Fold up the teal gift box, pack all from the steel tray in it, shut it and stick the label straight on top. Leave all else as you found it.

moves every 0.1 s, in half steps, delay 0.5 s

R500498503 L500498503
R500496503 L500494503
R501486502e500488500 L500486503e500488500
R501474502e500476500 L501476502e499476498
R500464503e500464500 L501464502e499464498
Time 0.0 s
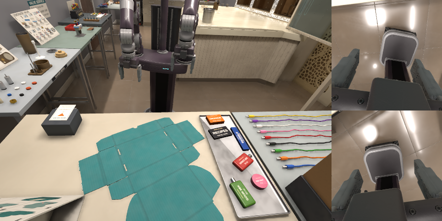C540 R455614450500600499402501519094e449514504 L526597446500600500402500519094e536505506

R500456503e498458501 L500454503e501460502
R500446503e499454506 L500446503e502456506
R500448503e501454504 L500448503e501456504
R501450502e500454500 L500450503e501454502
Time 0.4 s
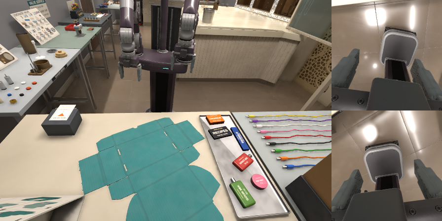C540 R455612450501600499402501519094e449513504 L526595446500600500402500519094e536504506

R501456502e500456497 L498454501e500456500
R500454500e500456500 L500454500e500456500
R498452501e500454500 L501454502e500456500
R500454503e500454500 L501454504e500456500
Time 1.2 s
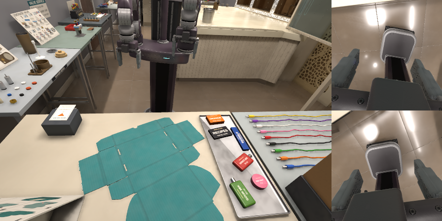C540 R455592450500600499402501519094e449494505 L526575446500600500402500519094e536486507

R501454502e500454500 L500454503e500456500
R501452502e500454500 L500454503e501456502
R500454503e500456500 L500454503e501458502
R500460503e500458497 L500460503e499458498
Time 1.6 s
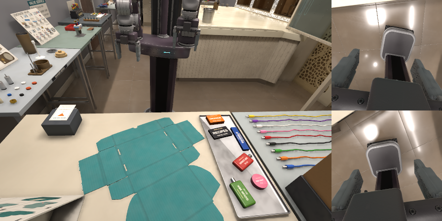C540 R455583450500600499402501519094e449485505 L526565446500600500402500519094e536476507

R500470503e500462493 L500470503e498460494
R500482503e501476494 L501482502e499476496
hold
hold
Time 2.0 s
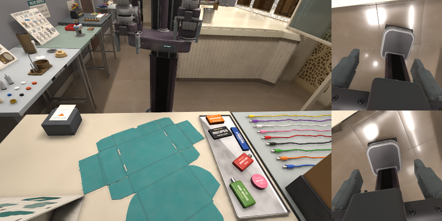C540 R455573450500600499402501519094e449475505 L526556446500600500402500519094e536466507

L500496503
hold
hold
B501499501
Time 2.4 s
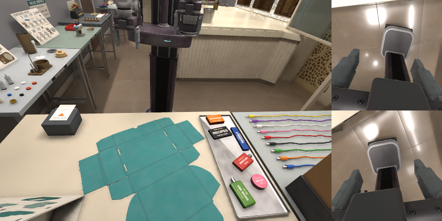C540 R455568450500600499402501519094e449467504 L526551446500600500402500519094e536459506

B505496506
B511490513
B518484521
B525479528
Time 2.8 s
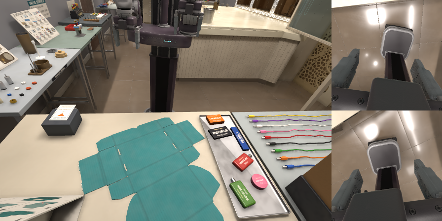C540 R455568450500600499402501519094e449467504 L526550446500600500402500519094e536459506

B531474535
B537469542
B542465548
B546462553
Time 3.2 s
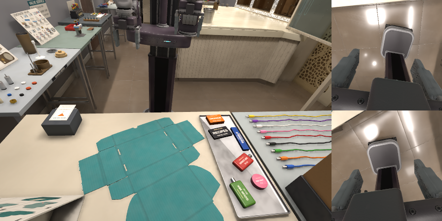C540 R455567447500600499401500516094e448467501 L526550445500600500401500516094e534459505

B550460556
B553458559
B555456561
B555455562
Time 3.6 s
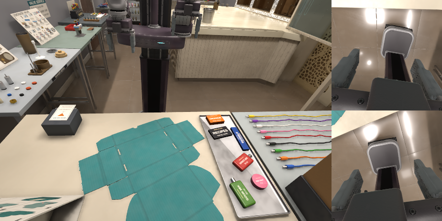C540 R451568431500600499400501505094e440467486 L522550437500600500400500505094e526459499

B555456562
R501498502 B554457561
B552458558
B548460555
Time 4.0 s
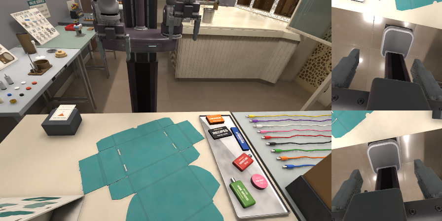C540 R451568406501600499401501488094e430467459 L519550424500600500401500488094e513459486

B545464551
B540467546
B535471539
B529476533
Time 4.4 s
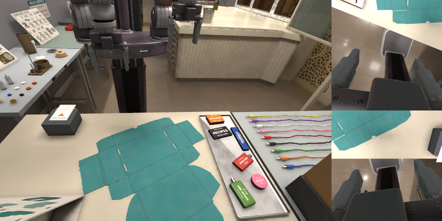C540 R454568379501600500405501470094e425467428 L519550410500600500405500470094e501459470

B523481526
B516486518
B509492511
hold
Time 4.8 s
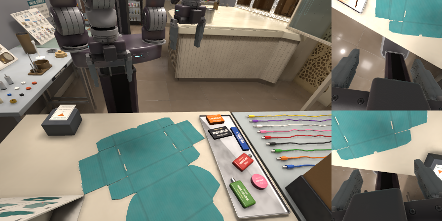C540 R461568359501600500410501456094e425467402 L520550399500600500410500456094e494459455

hold
hold
hold
hold
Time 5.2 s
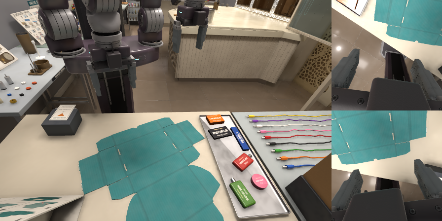C540 R465568350501600500413501451094e426467389 L522550394500600500413500450094e490459447

hold
hold
hold
R475534506500500500460 L497544510500500500460
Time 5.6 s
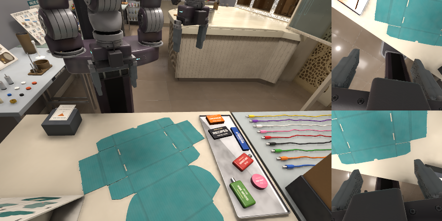C540 R466567351501600500413501450094e426467388 L522550394500600500414500450094e490459446

R451572507500500500460 L495592513500502500460
R441590507500502500460 L494612512500502500460
R441588507500502500460 L492612513499500498460
R440586508500502500460 L494610516499500498460
